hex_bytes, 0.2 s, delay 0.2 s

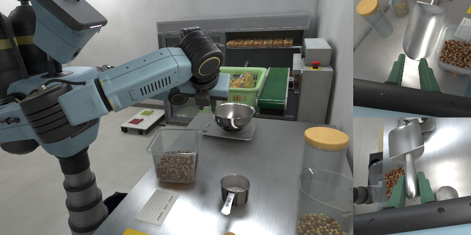R 67 241 647, 12 76 64, 96 8 -27, 22. L 99 232 845, 25 67 -70, -94 35 -1, 26. Camera 498, -3 38 92, 100 7 0

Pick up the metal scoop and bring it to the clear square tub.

7366676E27D763F7A2FFF6E87327A77CF73E67BC30
